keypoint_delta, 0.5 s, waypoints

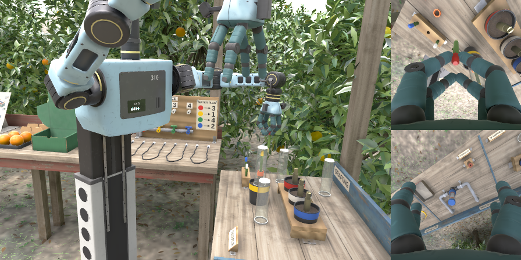R 79 37 567, 0 100 0, 62 0 79, 112, tips 19 -66 131, 19 66 131, -19 66 131, -19 -66 131. L 316 327 1240, -6 100 -4, 60 1 -80, 5, tips 18 10 131, 19 -11 131, -19 -5 129, -19 7 129. Base. Camera 592, 1 25 97, 100 -3 0

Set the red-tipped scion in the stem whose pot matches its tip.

R500500500501501500501501500 L585480408515501507506501477t500490496i500514494m500507497r500494497 B500500500
